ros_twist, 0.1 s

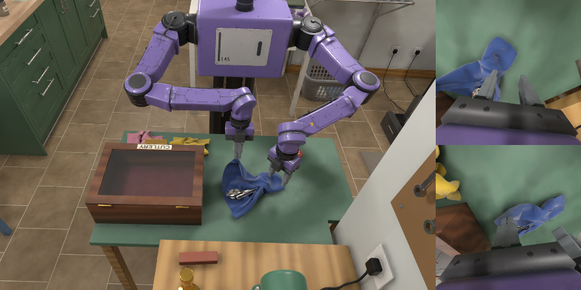R 431 -12 106, 24 0 -97, 0 100 0, 2. L 519 127 93, 0 0 -100, 73 69 0, 46. Base. Camera 1150 -117 931, -68 3 -73, 0 100 4

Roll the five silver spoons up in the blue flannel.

right_twist: {linear: {x: -0.001, y: -0.005, z: -0.002}, angular: {x: 0.00, y: 0.00, z: 0.00}}
right_gripper: {position: 0.000}
left_twist: {linear: {x: -0.012, y: -0.021, z: -0.003}, angular: {x: 0.01, y: -0.01, z: 0.57}}
left_gripper: {position: 0.046}
cmd_vel: {linear: {x: 0.000, y: 0.000}, angular: {z: 0.00}}
